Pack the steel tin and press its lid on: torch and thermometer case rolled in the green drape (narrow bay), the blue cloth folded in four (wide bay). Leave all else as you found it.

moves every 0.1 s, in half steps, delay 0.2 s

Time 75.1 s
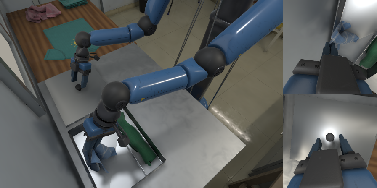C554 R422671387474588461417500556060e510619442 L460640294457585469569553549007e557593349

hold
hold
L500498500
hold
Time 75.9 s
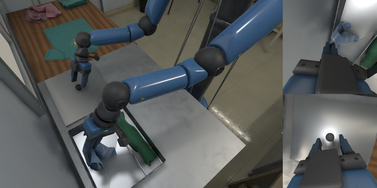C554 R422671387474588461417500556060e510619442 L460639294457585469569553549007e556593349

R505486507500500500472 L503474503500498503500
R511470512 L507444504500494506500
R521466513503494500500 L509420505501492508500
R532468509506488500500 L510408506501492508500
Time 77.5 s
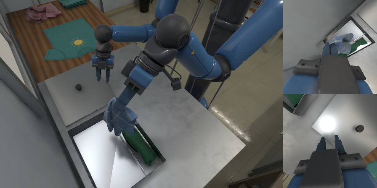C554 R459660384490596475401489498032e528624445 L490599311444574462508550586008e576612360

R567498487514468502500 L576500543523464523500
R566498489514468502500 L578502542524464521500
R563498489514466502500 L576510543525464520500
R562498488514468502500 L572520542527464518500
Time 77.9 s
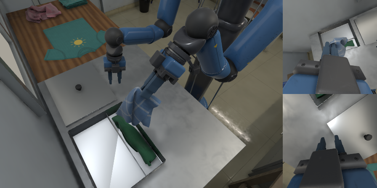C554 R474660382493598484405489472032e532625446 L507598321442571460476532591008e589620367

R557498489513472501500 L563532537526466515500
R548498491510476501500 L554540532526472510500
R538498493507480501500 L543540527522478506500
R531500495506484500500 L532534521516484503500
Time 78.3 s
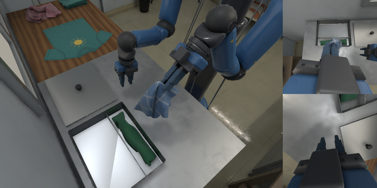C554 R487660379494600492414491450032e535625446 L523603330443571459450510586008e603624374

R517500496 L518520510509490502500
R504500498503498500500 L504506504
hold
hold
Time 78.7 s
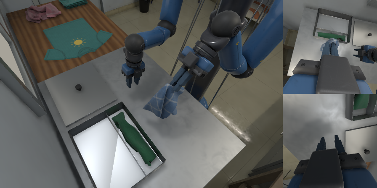C554 R493660378494600495419493442032e535625446 L529609333446574460441500581009e610625377

hold
hold
hold
hold
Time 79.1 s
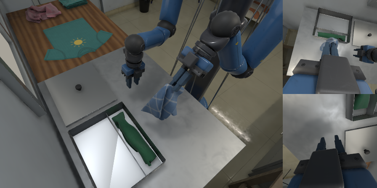C554 R492660378494600496419493441032e535625446 L528609333446574460441500581009e609625377

hold
hold
hold
hold
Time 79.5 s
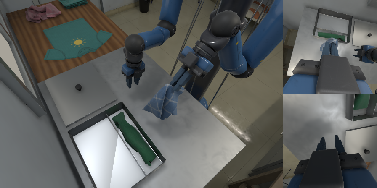C554 R493660378494600496419493442032e535625446 L528609333446574460441500581009e609625377

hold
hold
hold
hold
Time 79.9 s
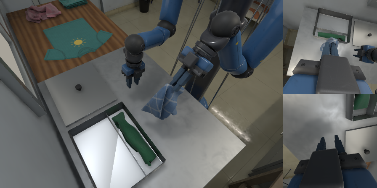C554 R493660378494600496419493442032e535625446 L528609333446574460441500581009e609625377

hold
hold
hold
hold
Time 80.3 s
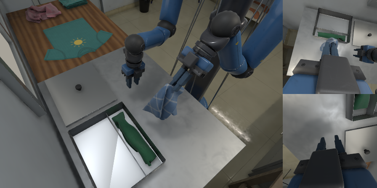C554 R493660378494600496419493442032e535625446 L528609333446574460441500581009e609625377

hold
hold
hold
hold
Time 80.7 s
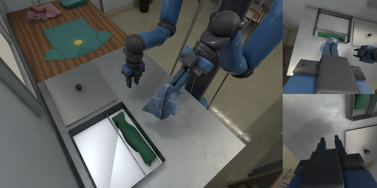C554 R493660378494600496419493442032e535625446 L528609333446574460441500581009e609625377

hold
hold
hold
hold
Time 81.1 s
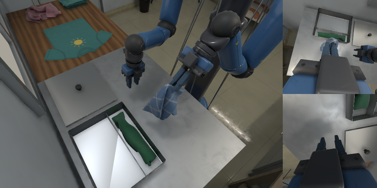C554 R493660378494600496419493442032e535625446 L528609333446574460441500581009e609625377

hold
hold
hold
L492502501500514500500
L482506500501530501500
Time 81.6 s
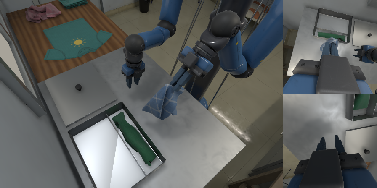C554 R493660378494600496419493442032e535625446 L528609333446574460441500581009e609625377

L472508499501540501500
L467510501499548501500
L466510502499552501500
L466512502500552503500
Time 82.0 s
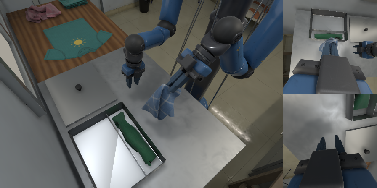C554 R493660378494600496419493442032e535625446 L524611333438574474462500592009e608625375

L467512501500550503500
L469510502500550503500
L470510503499552501500
L473512503500552500500
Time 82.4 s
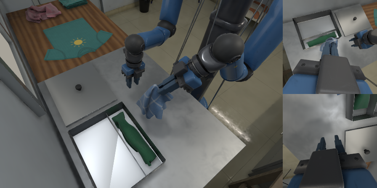C554 R493660378494600496419493442032e535625446 L516614334431573500500500600008e603624369

L484520510500548500500
L497528519499540499500
L517536529498524496500
R501498501 L535540536497508495500
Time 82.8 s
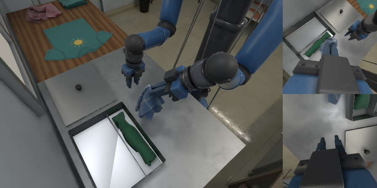C554 R492660378495600496419493442032e535625446 L511618335436572526537500593008e598622363

L542542540495502493500
L542540540497500492500
L542540540496500489500
L542542540495500488500
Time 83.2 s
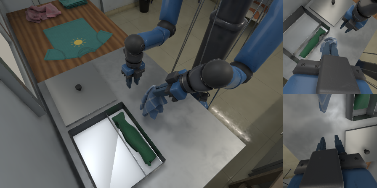C554 R493660378494600496419493442032e535625446 L519626343441576528544501590008e607624371

L542542540493500486500
L542542543493500486500
L543548546492500485500
L542556543492500482500
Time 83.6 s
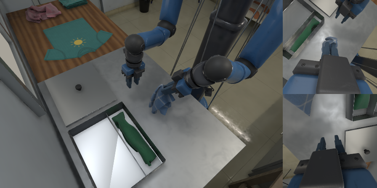C554 R493660378495600496419493442032e535625446 L528636352449582525544500590008e617626379

L539564540492500482500
L538568539492500482500
L539568537492500482500
L539568537492500482500
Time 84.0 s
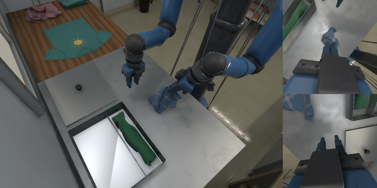C554 R493660378494600496419493442032e535625446 L537649361460590519544500590008e628625385

L538568539490500481500
L538568539490500481500
L538568539492500482500
L535566536492500482500
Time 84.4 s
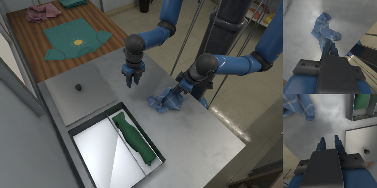C554 R493660378494600496419493442032e535625446 L545664370474596512544500590008e637624386

L532556531492500485500
L526542525495500488500
L515524513
L504506504
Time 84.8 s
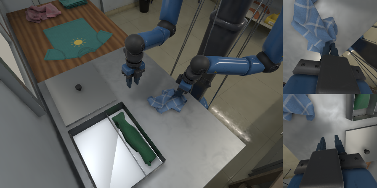C554 R493660378494600496419493442032e535625446 L553678377486599506544501590008e641623383

hold
hold
R520512496
R539526492500500497500
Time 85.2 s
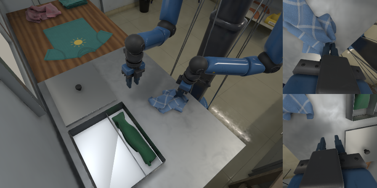C554 R493660378494600496419493442032e535625446 L554680378487599506544500590008e641623383

R559536488502500494500
R571544486504500496500
R577550485504500496500
R571550486502500494500
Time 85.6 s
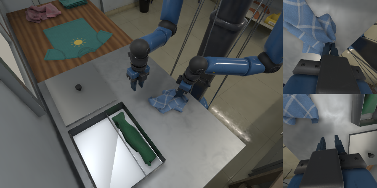C554 R502666376497600498419496441032e538626448 L554679378487599506544500590008e641623383

R549550490501500496500
R527550494
R511544499
R503536500
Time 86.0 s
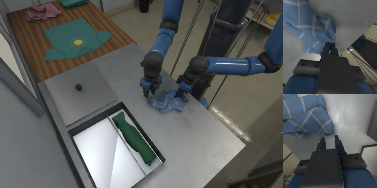C554 R515677374499600500419499441032e540626450 L554679378487599506544500590008e641623383

R500520500
R501510501501500499500
hold
hold
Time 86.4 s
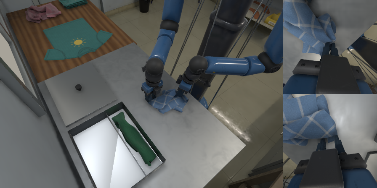C554 R516682373499600499419499441033e540626450 L554679378487599506544500590008e641623383

R499508501498500506468
R497508500491500513500
R494508498494500510500
R493508496
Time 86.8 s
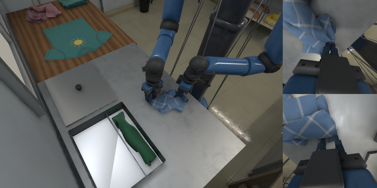C554 R516683373496600496419495442032e541626453 L554680378487599506544500590008e641623383

R490508496
R491508498
R493508499
R493508499
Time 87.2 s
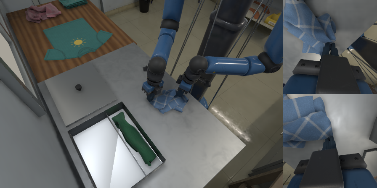C554 R515683372493600494419491442002e540626452 L554679378487599506544500590008e641623383

hold
hold
hold
R490480502501500501500 L497478492500502500500
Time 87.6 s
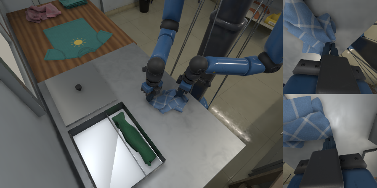C554 R514682371493600494419491442002e540626451 L554679378487599506544500590008e641623383

R485452502500500503500 L493454483500504500500
R482430500499500504500 L490438478500506500500
R483416501496500504500 L488432474497508500500
R480410501495500506500 L484426464495510503500
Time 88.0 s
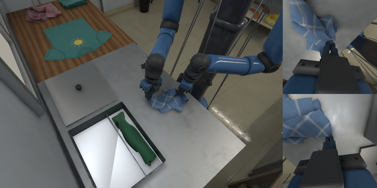C554 R511673372492599494419489442002e540626451 L553671375487599507547500588008e639624384

R477412501493500507500 L479422455490514505500
R474416499489500509500 L472422441486518509500
R473420497486502509500 L469424430482522511500
R473422497485502508500 L466424424480524514500
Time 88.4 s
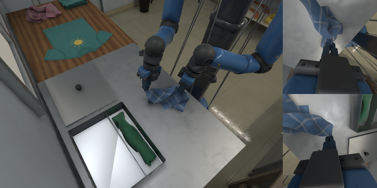C554 R507654372486598487420481443002e539626449 L548654365483599502556508583008e630625384

R473424500484500510500 L463424422478526516500
R474426499485500511500 L464426423477524517500
R476428497485502511500 L464426426478522516500
R479432497485502511500 L463430430480516517500
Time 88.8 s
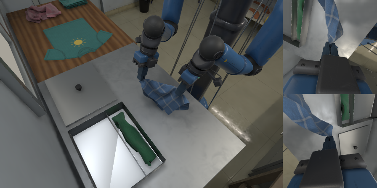C554 R501637371479595476422469446002e538625447 L540637348471595491568527568008e618626380

R483436495484502512500 L463436436484510518500
R487440494485502514500 L464440444487504518500
R491446495485502514500 L464444450490500518500
R493454496488502511500 L470452458492498515500
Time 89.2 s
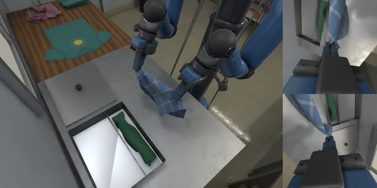C554 R497623371471589465424456452002e537625444 L532623334458589482569544557008e607625374

R494462498489502509500 L477462466494498513500
R497478497 L487480481
L495494493
L500500500
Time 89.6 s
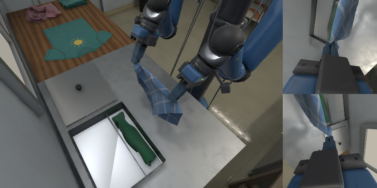C554 R496615370464584459427448456002e536625443 L527615326450584478564553556008e602624369

hold
hold
hold
hold
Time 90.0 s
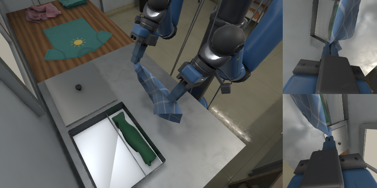C554 R496615370464584459427448456002e536625443 L527615326450584478564553556008e602624369

hold
hold
hold
hold
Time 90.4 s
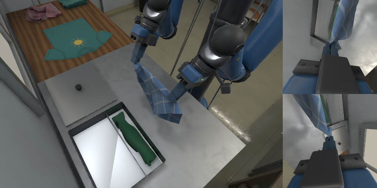C554 R496615370465584459427448456002e536625443 L527615326450584478564552556008e602624369

hold
hold
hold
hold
